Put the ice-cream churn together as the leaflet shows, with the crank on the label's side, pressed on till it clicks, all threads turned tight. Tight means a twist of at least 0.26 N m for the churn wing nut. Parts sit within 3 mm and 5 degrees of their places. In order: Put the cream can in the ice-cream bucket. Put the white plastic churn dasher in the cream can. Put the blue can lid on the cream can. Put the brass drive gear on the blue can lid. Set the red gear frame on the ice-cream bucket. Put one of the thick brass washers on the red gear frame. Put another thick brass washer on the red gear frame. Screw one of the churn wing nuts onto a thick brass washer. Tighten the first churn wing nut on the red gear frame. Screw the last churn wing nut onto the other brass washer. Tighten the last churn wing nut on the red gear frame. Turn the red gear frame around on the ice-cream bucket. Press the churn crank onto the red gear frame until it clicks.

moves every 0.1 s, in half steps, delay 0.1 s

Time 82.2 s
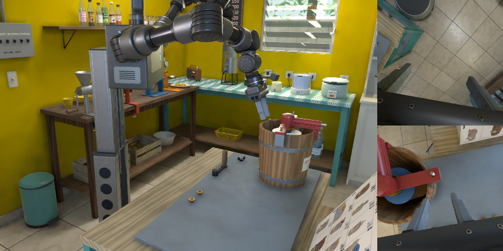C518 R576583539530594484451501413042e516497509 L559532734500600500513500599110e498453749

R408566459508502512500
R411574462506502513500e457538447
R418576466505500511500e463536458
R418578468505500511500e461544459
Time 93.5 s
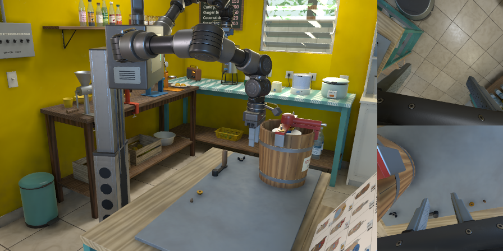C518 R564607531500600500451500413043e516512505 L559531734500600500513500599110e498453749

R411566489502502499500e457530452
R413566488
R413568488
R415566489
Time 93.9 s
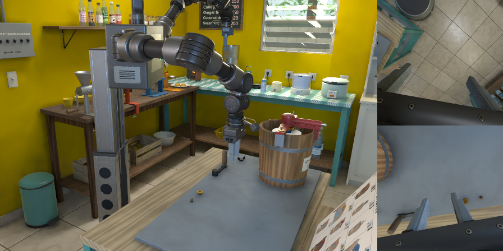C518 R546621529500600500451500413043e507519495 L559531734500600500513500599110e498453749

R415566489
R418564490500502500500
R430556491
R439550493
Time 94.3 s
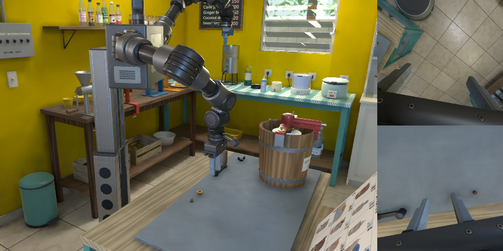C518 R528635527500600500450500413043e498528488 L559531734500600500513500599110e498453749

R451546494
R463540496
R477536498e496518500
R490528498
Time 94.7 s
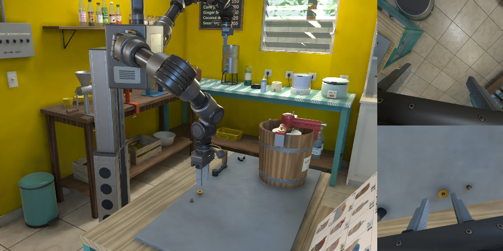C518 R517645526500600500450500413043e493535486 L559531734500600500513500599110e498453749

R497516499
R500506500
hold
hold
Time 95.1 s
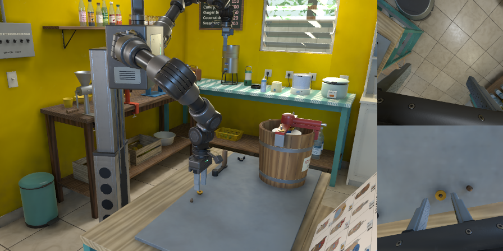C518 R516649525500600500450500413043e493537486 L559531734500600500513500599110e498453749

hold
R498514501
R498526501500502500500
R497528499
R499522498e498520505
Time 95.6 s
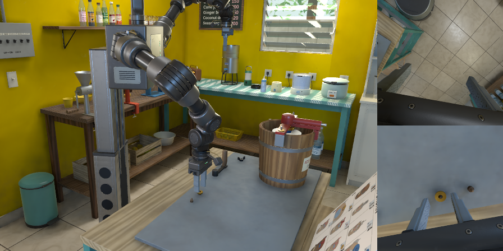C518 R516652525500600500449500414043e493539487 L559531734500600500513500599110e498453749

R499514498e495518503
R500508500e494514501
R500502500500500500500e496508500
Re497504499
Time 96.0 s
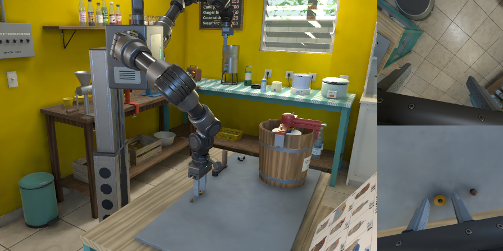C518 R516655525500600500449500414043e493542487 L559531734500600500513500599110e498453749

hold
R500500500500500500460
R500500500500500500460
R500500500500500500460
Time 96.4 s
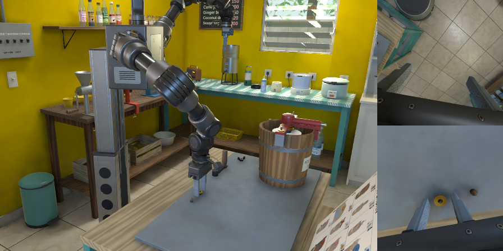C518 R516655525500600500449500414043e492543487 L559531734500600500513500599110e498453749

hold
R500500500500500500471
hold
R498496501
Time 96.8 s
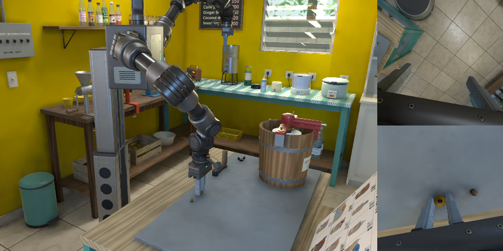C518 R516655525500600500449500414023e492543487 L559531734500600500513500599110e498453749

R495472503
R487442506
R474426515
R459422521
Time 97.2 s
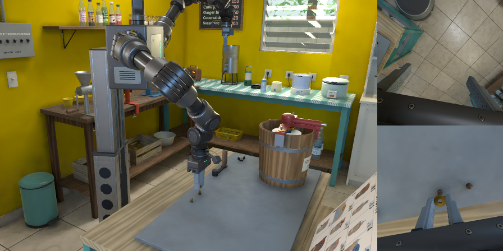C518 R514648526500600500449500414023e491539485 L560531734500600500513500599110e498453749

R456430523
R459436521
R465446519
R474458515
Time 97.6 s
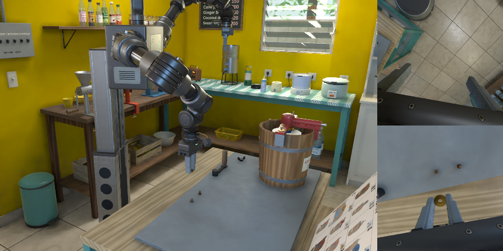C518 R506633531500600500449500414023e487532482 L559531734500600500513500599110e498453749

R485476509
R493492503
hold
hold
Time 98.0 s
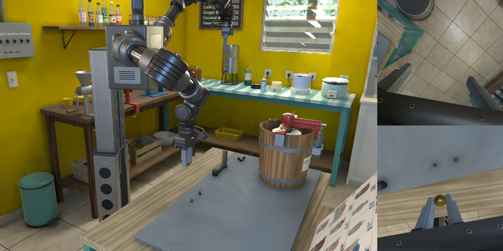C518 R503629532500600500449500414023e487530481 L559531734500600500513500599110e498453749

hold
R500500500 B500500503
B500500512
B500500526
L497500504 B500500541
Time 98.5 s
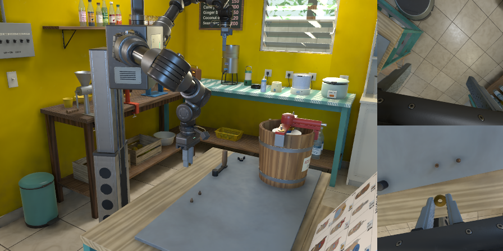C518 R505629533500600500451500413023e489530482 L557531736500600500511500599110e496453750

R502498504 B500500552
R503498505 L497502508 B500500561
B500500568
B500500572
